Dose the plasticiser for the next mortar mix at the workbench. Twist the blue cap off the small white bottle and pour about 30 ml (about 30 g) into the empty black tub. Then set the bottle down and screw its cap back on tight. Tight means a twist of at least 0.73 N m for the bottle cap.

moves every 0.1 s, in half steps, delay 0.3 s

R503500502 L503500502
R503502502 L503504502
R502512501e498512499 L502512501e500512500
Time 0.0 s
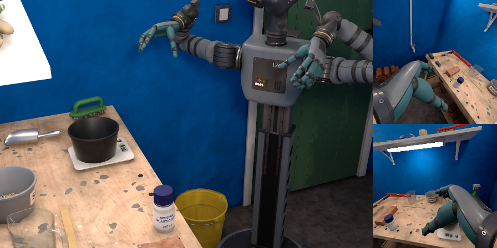C527 R477645667492564424408466481096t515488623i521606624m504606625r487607622l472604602e495666760 L575639600425565491487499599096t515512623i521394624m504394625r487393622l472396602e663646619

R502524501e498526499 L502524501e498526499
R502534501e498536499 L502534501e498536499
R502544501e503542502 L502544501e502542501
R503552502e508548506 L503552502e504548501
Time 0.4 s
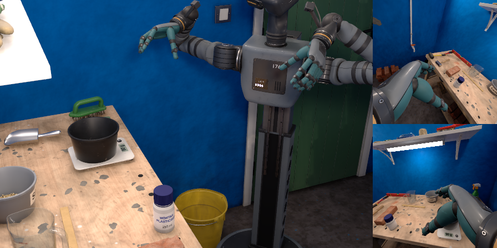C527 R477647667492564424408466481096t515488623i521606624m504606625r487607622l472604602e496668760 L575641599425565491487499599096t515512623i521394624m504394625r487393622l472396602e663647619

R503544502e503542502 L502544504e503542500
R503536502e502536501 L503536502e500536500
R502534501e500534500 L502534501e500536500
R500536503e498536499 L502536501e500538500
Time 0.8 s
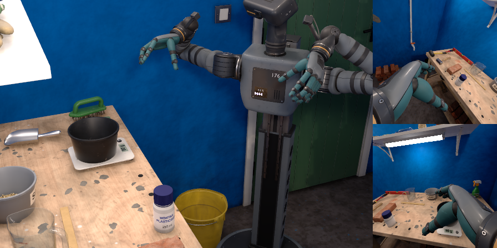C527 R477657667492564424408467481096t515488623i521606624m504606625r487607622l472604602e496677760 L575651600425565491487499599096t515512623i521394624m504394625r487393622l472396602e663657619

R502538501e498540499 L502538501e498540499
R502536501e497538498 L502536501e498540499
R502540501e498540499 L503540502e500542500
R503542502e498542499 L503542502e500542500
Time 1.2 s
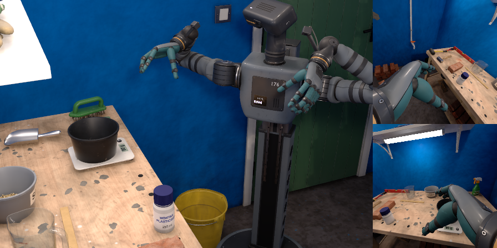C527 R477666667492564424408467481096t515488623i521606624m504606625r487607622l472604602e497685761 L575660600425565491487499599096t515512623i521394624m504394625r487393622l472396602e663665619

R503540502e500542500 L502542501e500542500
R502540501e500540500 L502540501e500542500
R500542503e500544500 L503542502e500544500
R502542501e498544499 L503542502e500542500
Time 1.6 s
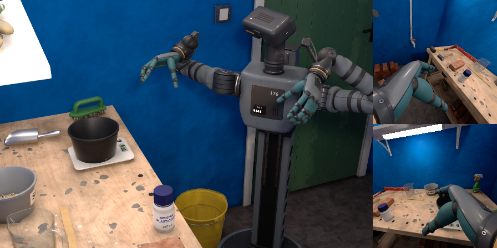C527 R477675667492564424408467481096t515488623i521606624m504606625r487607622l472604602e497694760 L575669600425565491487499599096t515512623i521394624m504394625r487393622l472396602e663674619

R503536502e497538498 L502536501e498538499
R503528502e492534494 L502528501e496534499
R502516501e490522493 L502518501e496524499
hold
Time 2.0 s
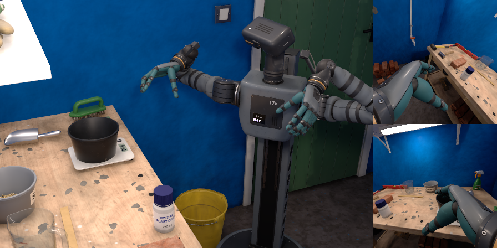C527 R477684667492564424408467481096t515488623i521606624m504606625r487607622l472604602e497704760 L576678600425565491487499599096t515512623i521394624m504394625r487393622l472396602e663684619

hold
hold
hold
R501502486t500501500i500499500m500499500r500499500l500499500
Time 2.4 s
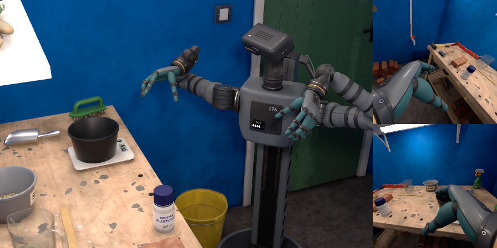C527 R477687667492564424408467481096t515488623i521606624m504606625r487607622l472604602e495709759 L575681599425565491487499599096t515512623i521394624m504394625r487393622l472396602e663689619

R502504467502498497500t500506501i500494501m500493500r500493500l500495503
R503508442504498495500t500511501i500489501m500488500r500488500l500492504 L502500501
R503508425505498494500t500508501i500493501m500488500r500488500
R502508412506496495500t500506500i500495500m500495500r500495500l501494503
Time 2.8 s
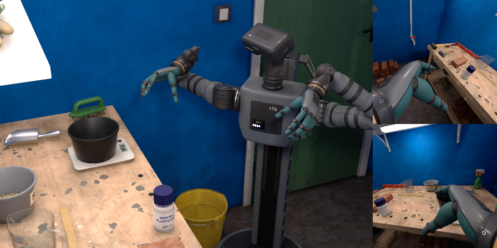C527 R477687666492564424408466481096t515488623i521605624m504606625r487607622l472604602e494708759 L575681600425565491487499599096t515512623i521394624m504394625r487393622l472396602e663689619

R503508405506496495500t500505501i500498500r500497500l500498501
R502510402506496492500t501520501i500489501m500496500l500498501
R504510404506496492500t500502500i500499500m500499500l500499500e460516362
R504510404505496494500t500513500i500494501m500496500e481508377
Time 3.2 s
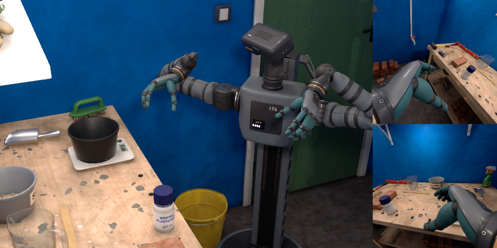C527 R478689650497568426407472477082t515498624i521596626m504594625r488594622l472596606e480702742 L575681599425565491487499599096t515512623i521394624m504394625r487393622l472396602e663689619

R504506404505496494500t499491499i500503499m500501500e493508385
R504508404508496493500e503504395
R503510401508496493500t500491499m500501500
R503510401505496494500i500502500
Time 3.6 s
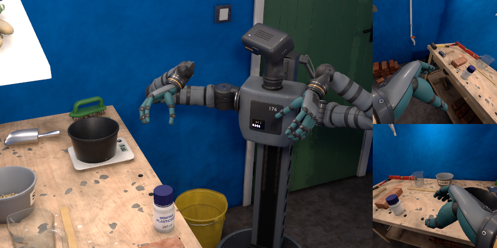C527 R478692625505572430406480473065t515510625i521589626m504591625r488593622l473591608e470705712 L575681599425565491487499599096t515512623i521394624m504394625r487393622l472396602e663688619

R502510402505496494500
R501508404505496494500
R501506404505496494500
R501508404505496494500
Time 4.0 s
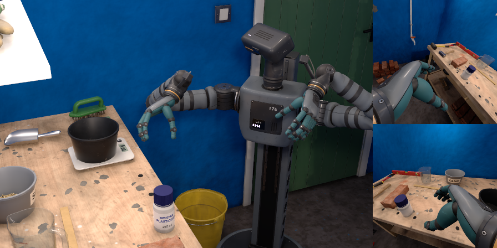C527 R479694605511575435406486469075t515502624i521592625m504592625r488593622l473591609e472705690 L575681599425565491487499599096t515512623i521394624m504394625r487393622l472396602e663688619

R501508404503498492500
R501506411502498494500e545478439
R501506424504496495500e546470444
R499502444501498496500
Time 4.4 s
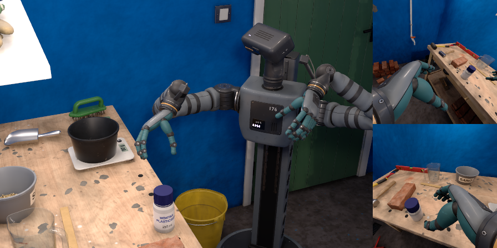C527 R479697583517578440406494465076t515502624i521593626m504592625r488593622l473591609e479703672 L576681599425565491487499599096t515512623i521394624m504394625r487393622l472396602e663688619

R498500462500500497500
R499500482
hold
hold
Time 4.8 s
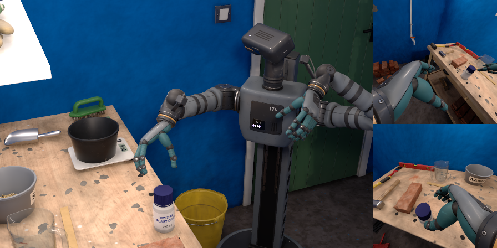C527 R480699565522579443407499463076t515502624i521593626m504592625r488593622l473591609e489698660 L576681599425565491487499599096t515512623i521394624m504394625r487393622l472396602e663688619

hold
hold
hold
R499498504
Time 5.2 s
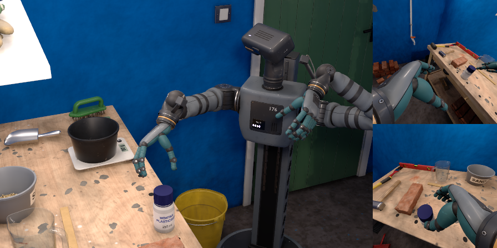C527 R480699563522579443407499463076t515502624i521593626m504592625r488593622l473591609e491697658 L576681599425565491487499599096t515512623i521394624m504394625r487393622l472396602e663688619

hold
R501498506
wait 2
R504512495
R507526488
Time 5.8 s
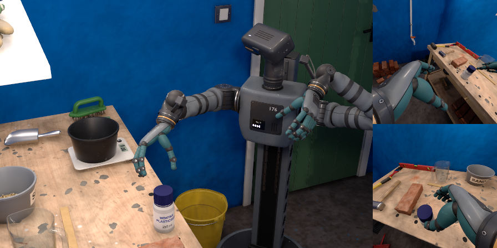C527 R480698564522579443407499463076t515502624i521593626m504592625r488593622l473591609e491697658 L576681599425565491487499599096t515512623i521394624m504394625r487393622l472396602e663688619

R510538480
R512544477
R512544477
R511538478t500504500i500498500m500497500r500497500l500498501
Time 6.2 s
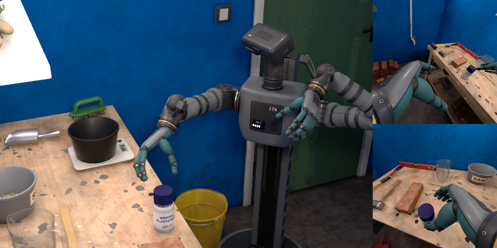C527 R480702561522579443407499463076t515502624i521593626m504592625r488593622l473591609e491699658 L576681599425565491487499599096t515512623i521394624m504394625r487393622l472396602e663688619

R510532483t500506500i500496500m500495500r500495500
R507524488i500496500m500495500r500495500
R505514494i500496500m500496500
Rt500505500i500498500m500499500
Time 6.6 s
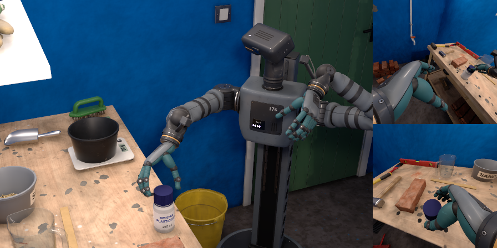C527 R483712556522579443407500463073t515503624i521592626m504591625r488591622l473590609e494703655 L576681599425565491487499599096t515512623i521394624m504394625r487393622l472396602e663688619

Rt500513500i500494500m500497500r500499500
Rt500502500i500498500r500497500l500499500
Rt500504500i500496500m500495500r500495500l500497500
Rt500503500i500496500m500495500r500495500
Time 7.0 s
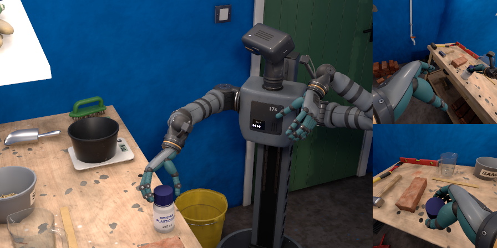C527 R484715554522579443407499463063t515509624i521587626m504587625r488587622l473589609e495704654 L576681599425565491487499599096t515512623i521394624m504394625r487393622l472396602e663688619

Rt500503500m500495500r500495500l499496500
Rt500503500i500495500m500499500r500495500l499496500
Rt500498500i500495500r500495500l500496500
Ri500495500r500495500l500496500
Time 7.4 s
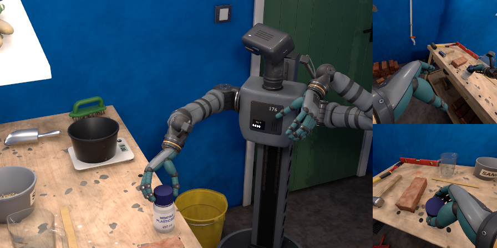C527 R484714554522579443407499463052t515515624i521582626m504582625r488582622l473586609e495704654 L576681599425565491487499599096t515512623i521394624m504394625r487393622l472396602e663688619

Rt500509499m500497499l500495500
Rt502532493i500487498m500491498
Rt505548483i499478495m500487497r500494499
Rt505549480i499474493m500485497r500492498
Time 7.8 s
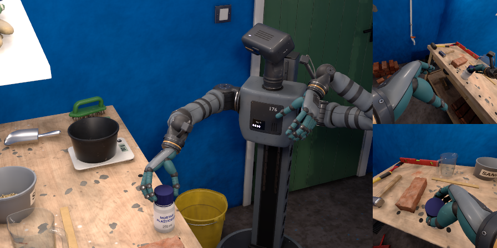C527 R484714554522579443407499463052t515513624i521578626m504582625r488577622l472580609e495704654 L576681599425565491487499599096t515512623i521394624m504394625r487393622l472396602e663688619

Rt505549479i499471492m501482496l500499500
Rl500497500
hold
Rt503548479
